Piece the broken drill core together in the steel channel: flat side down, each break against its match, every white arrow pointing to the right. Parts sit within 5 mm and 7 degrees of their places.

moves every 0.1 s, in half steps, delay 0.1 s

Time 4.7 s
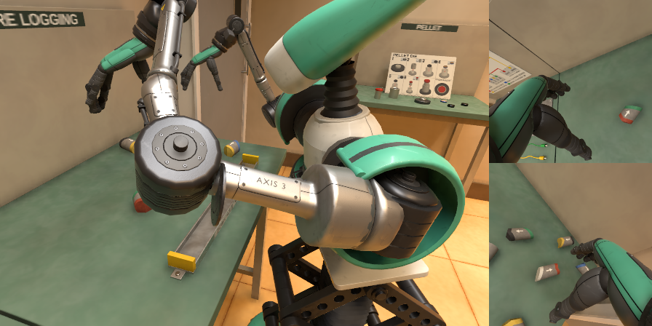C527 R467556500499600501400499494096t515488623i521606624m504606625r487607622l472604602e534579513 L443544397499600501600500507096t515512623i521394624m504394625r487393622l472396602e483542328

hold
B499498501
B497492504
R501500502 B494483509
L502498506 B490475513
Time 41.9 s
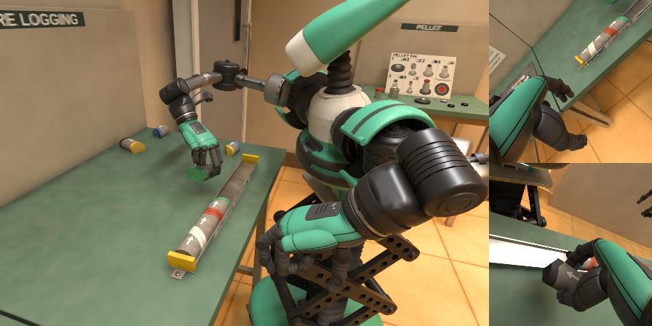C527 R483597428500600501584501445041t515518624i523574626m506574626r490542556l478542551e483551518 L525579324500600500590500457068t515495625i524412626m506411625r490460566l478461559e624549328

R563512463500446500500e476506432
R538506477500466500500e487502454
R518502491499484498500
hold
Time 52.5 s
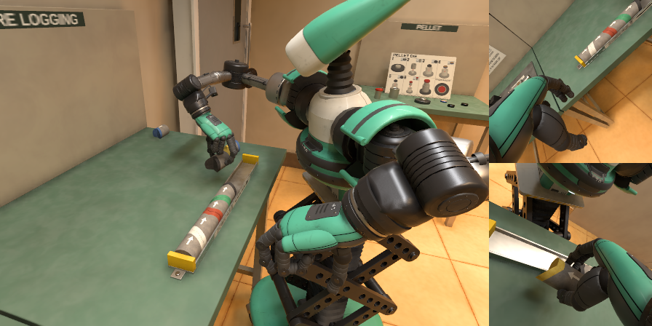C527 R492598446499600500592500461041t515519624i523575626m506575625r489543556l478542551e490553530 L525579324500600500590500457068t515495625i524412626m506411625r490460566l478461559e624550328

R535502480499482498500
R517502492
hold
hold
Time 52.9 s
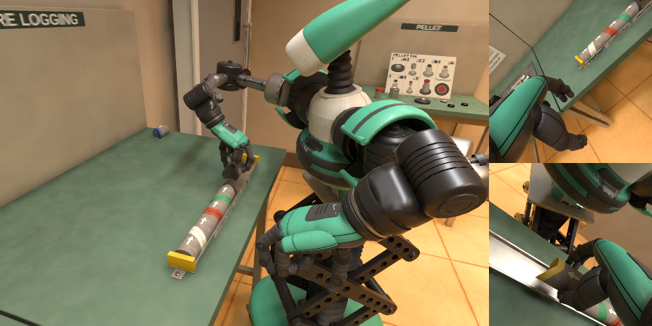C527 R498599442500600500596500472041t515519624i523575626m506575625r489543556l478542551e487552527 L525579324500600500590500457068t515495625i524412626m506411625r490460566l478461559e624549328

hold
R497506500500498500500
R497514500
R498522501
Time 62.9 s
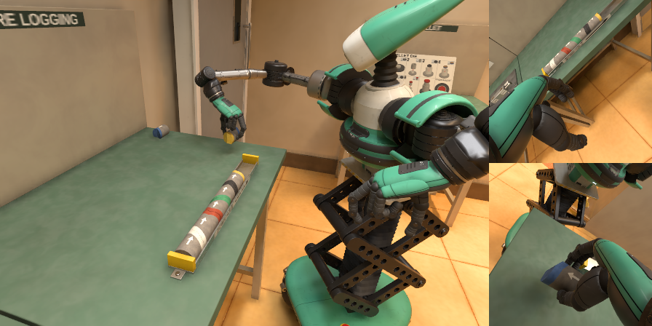C527 R493597505500600500590500457041t515518624i524574625m506574626r490541557l479540552e532554562 L566579354500600500590500456068t515495625i524412626m506411625r490460566l478461559e665550358

R517490422500492500500t503529492r500501499l500501499e473496460
R524498404500490500500e470496450
R523502397500490500500e468498441
R523502394500490500500e470494434
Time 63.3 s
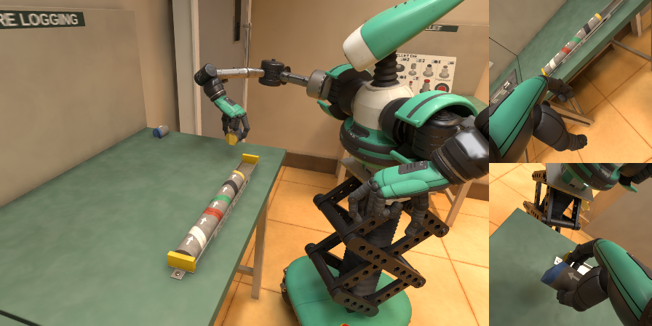C527 R497595488500600500593500463041t515518624i524574625m506574626r490542556l478542551e526552553 L566579354500600500590500456068t515495625i524412626m506411625r490460566l478461559e665549358

R525512396500492500500e471502431
R525516400498492501500e475506433
R522516409498492501500e478504431
R515510432497492500500
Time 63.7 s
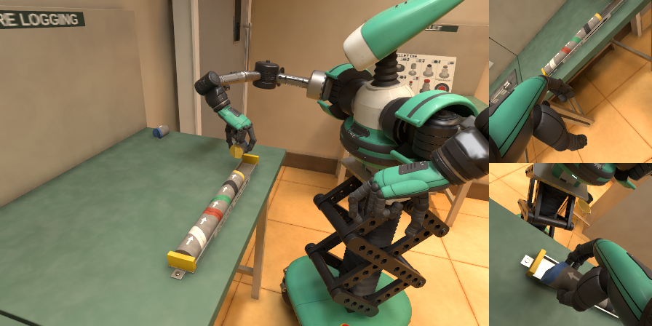C527 R501598467500600501595500469041t515518624i524574625m506574626r490542556l478542551e521553538 L566579354500600500590500456068t515495625i524412626m506411625r490460566l478461559e665549358

R510506458
R506502482
hold
R501498502500500500500
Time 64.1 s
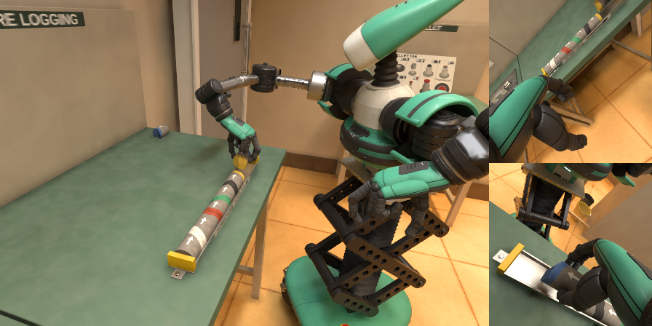C527 R503599459500600500596500471041t515518624i524574625m506574626r490542556l478542551e520554533 L566579354500600500590500456068t515495625i524412626m506411625r490460566l478461559e665549358

hold
hold
hold
R500504500498498501500
R500514500498496501500
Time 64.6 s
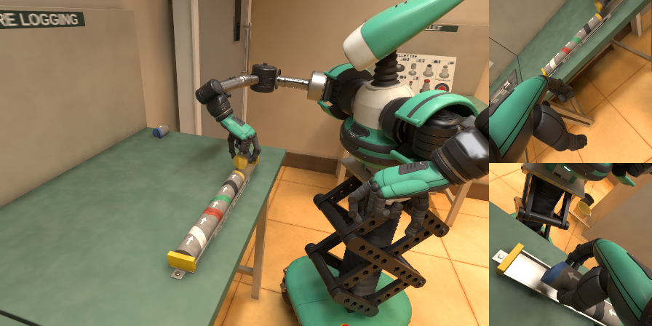C527 R503600459500600500596500472041t515518624i524574625m506574626r490542556l478542551e520554533 L566579354500600500590500456068t515495625i524412626m506411625r490460566l478461559e665549358

R501522502
R501526502500498500500
R501526502
R500526500
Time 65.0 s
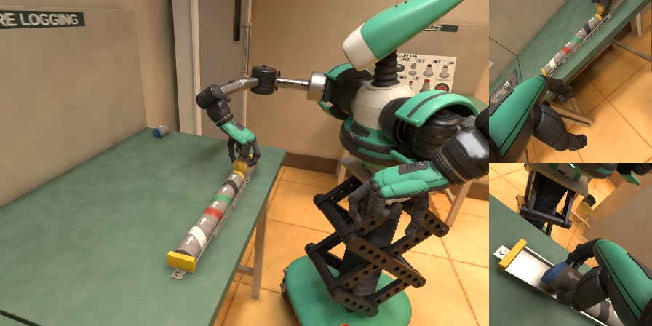C527 R503605459500600499596500474041t515518624i524574625m506574626r490542556l478542551e520557533 L566579354500600500590500456068t515495625i524412626m506411625r490460566l478461559e665549358

R500520500
R500514500
R500508497e499498496
R502506496e499496496
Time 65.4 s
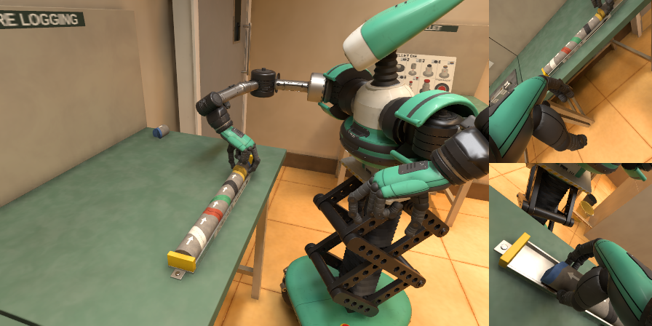C527 R503610459500600499596500474041t515518624i524574625m506574626r490542556l478542551e519558533 L566579354500600500590500456068t515495625i524412626m506411625r490460566l478461559e665549358

R501502494
R499500496
hold
hold
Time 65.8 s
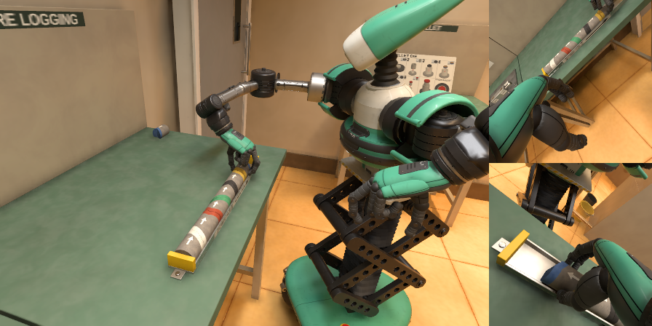C527 R503610458500600499596500474041t515518624i524574625m506574626r490542556l478542551e519558532 L566579354500600500590500456068t515495625i524412626m506411625r490460566l478461559e665549358

hold
R502502499t501515498i499493499m500492498
Rt500501500i500499500m500499500
R500502500t500499500i500501500m500501500
Rt500499499i500502500m500503500
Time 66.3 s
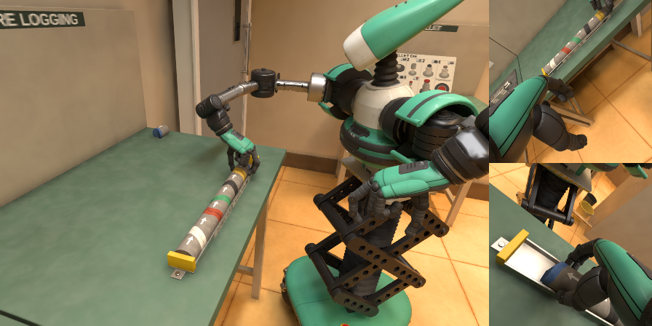C527 R503610458500600499596500474042t516516625i524574625m507573625r490542556l478542551e519558532 L566579354500600500590500456068t515495625i524412626m506411625r490460566l478461559e665549358

Rt500499500i500503500
Rt500498500i500503500m500504501
Rt500494500i500507500m500510501r500499504l500499503
Rt500496500m500511501
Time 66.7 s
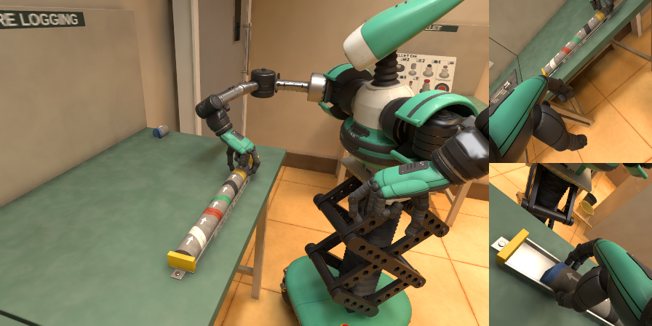C527 R503610458500600499596500474047t515514625i524577625m507575625r490542556l478542551e519558532 L566579354500600500590500456068t515495625i524412626m506411625r490460566l478461559e665549358

Rt499500500i500501500m500508501l501498506
R500488500t500497500i500504500m500504499r500499505l500499503
R500472500503500500500t500494500i500507500m500504499l500500503
R497454502503504500500r500500504l500500502
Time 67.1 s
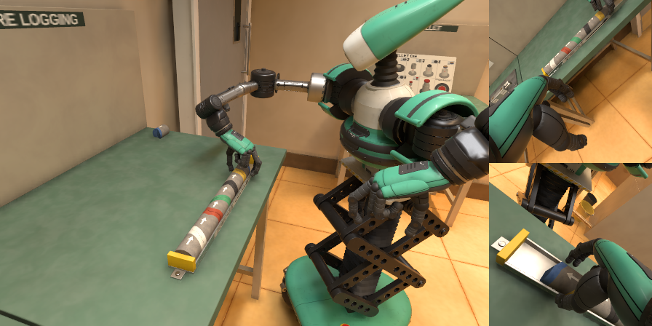C527 R503608458500600500596500474061t515509625i524584625m507586625r490540563l478540556e519557532 L566579354500600500590500456068t515495625i524412626m506411625r490460566l478461559e665549358

R492444509500510500500r500500502
R471448528500530500500r500500502l501500502e509478537
R452462549500550500500e514480556
R433478566500568500500e520486571
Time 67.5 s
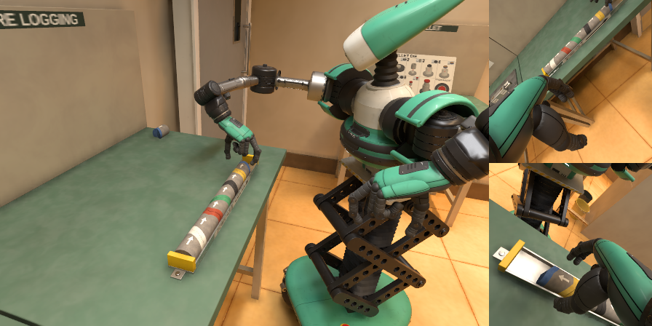C527 R499599462500600500592501460068t515505624i524589625m507588625r490540565l479540558e521553538 L566579354500600500590500456068t515495625i524412626m506411625r490460566l478461559e665550358

R425490575500580500500l500499501
R418498580500586500500
R418500583500586500500
R417500582501586502500e534498565
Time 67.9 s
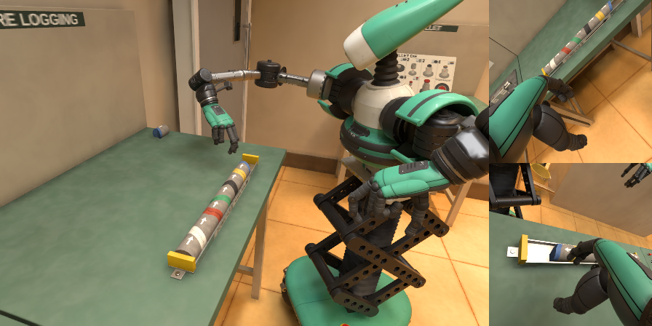C527 R483597477500600500555500416068t515505624i524589625m507588625r490540566l479539560e527554554 L566579354500600500590500456068t515495625i524412626m506411625r490460566l478461559e665549358

R417500582501586502500e537494560
R417498582500586503500e537494553
R418498583500588503500e533494545
R420500582501588502500
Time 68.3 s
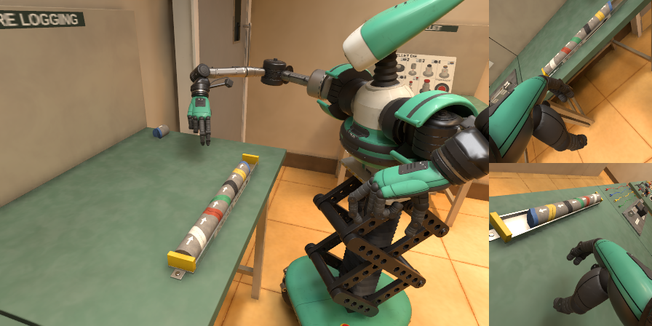C527 R466597494500600500496500400068t515505624i524589625m507588625r490540566l478539560e534552565 L566579354500600500590500456068t515495625i524412626m506411625r490460566l478461559e665549358

R418500580501586502500
R416498580501586502500
R416498580502586503500
R417500582502588503500e500482497
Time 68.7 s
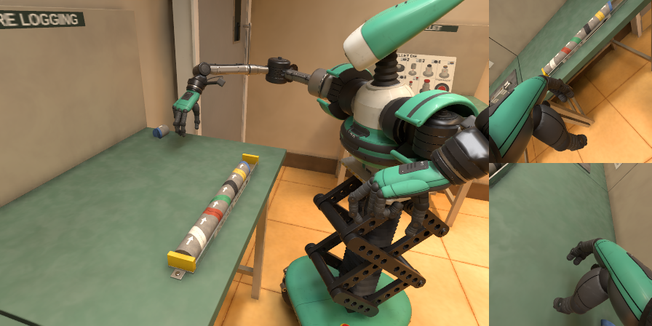C527 R449597512501600500437500422068t515505624i524589625m507588625r490540566l478539560e537552568 L566579354500600500590500456068t515495625i524412626m506411625r490460566l478461559e665549358

R418502580502588503500e488480484
R416508580502586503500e480486472
R416516580502586503500e469490458
R420520576502584503500e461494444
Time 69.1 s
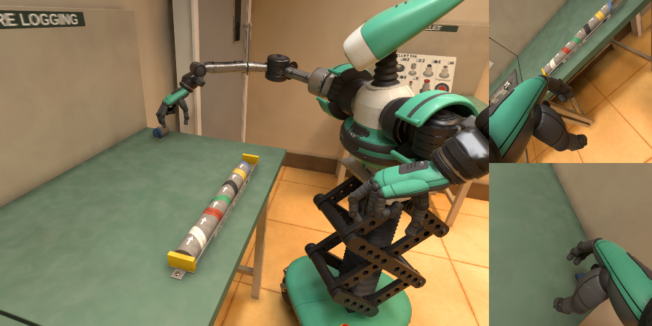C527 R431598529500600499404500473068t515505624i524589625m507588625r490540566l478539560e533549563 L566579354500600500590500456068t515495625i524412626m506411625r490460566l478461559e665549358

R424522571504578502500e453504425
R441516555504560502500
R463514534503540500500
R481506515501522502500
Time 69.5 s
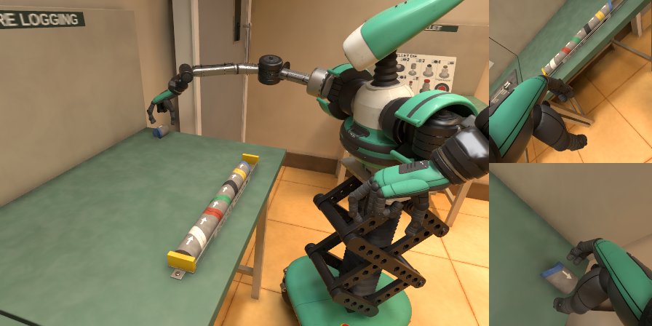C527 R418603542500600499403500523068t515505624i524589625m507588625r490540566l478539560e525550549 L566579354500600500590500456068t515495625i524412626m506411625r490460566l478461559e665550358

R492502503
hold
hold
R499510496503498500500t500502500i500498500m500498500
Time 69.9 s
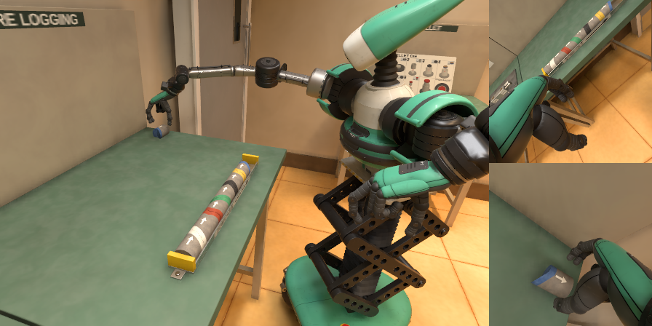C527 R416603543500600499404500529068t515505624i524589625m507588625r490540566l479539560e524551548 L566579354500600500590500456068t515495625i524412626m506411625r490460566l478461559e665550358

R498520494t500505500i500495500m500495500
R498532494502498499500
R498536497t500505500i500495500m500495500
R499534498500498500500t500504500i500495500m500495500
